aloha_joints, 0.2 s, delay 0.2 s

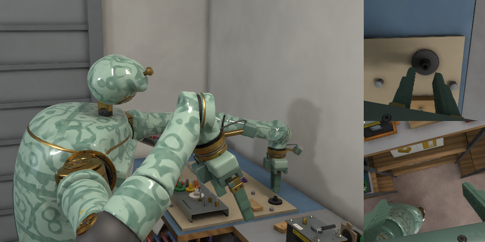R joints 112 75 -61 131 146 -122 81, 399 -293 316, 39 14 -91, 34 -94 0, 110. L joints 97 36 -93 51 122 -101 51, 639 361 72, 0 1 -100, 9 -100 -1, 27. Torso joints 269. Base. Camera 292 -1085 680, 0 97 -24, 100 0 0
[1.693, 0.635, -1.632, 0.891, 2.131, -1.762, 0.894, 0.24, 1.948, 1.305, -1.062, 2.282, 2.549, -2.135, 1.420, 1.00, 0.269, 0.000, 0.000, 0.000]

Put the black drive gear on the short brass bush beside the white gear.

[1.626, 0.597, -1.618, 0.815, 2.080, -1.690, 0.827, 0.24, 1.948, 1.305, -1.062, 2.283, 2.549, -2.135, 1.420, 1.00, 0.269, 0.000, 0.000, 0.000]
